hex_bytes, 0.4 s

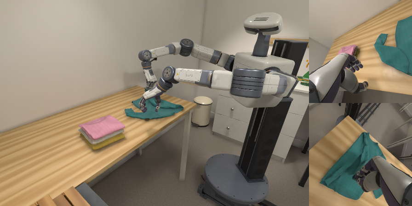R -38 417 1157, -30 92 26, 70 40 -59, 0, tips 13 40 122, 22 47 125, 2 47 125, -13 47 122, -28 49 109. L -16 414 812, 0 100 0, 98 0 -21, 44, tips 15 -17 124, 21 -76 125, 4 -76 125, -12 -77 122, -28 -79 109. Base. Camera 1315, 0 42 91, 100 -1 0

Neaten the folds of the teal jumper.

8BF73BAA480B8708F9FFF8008008008008008008008008008008008008008008008008008008008008008AD800800800800800800800800800800800800800800800800800800
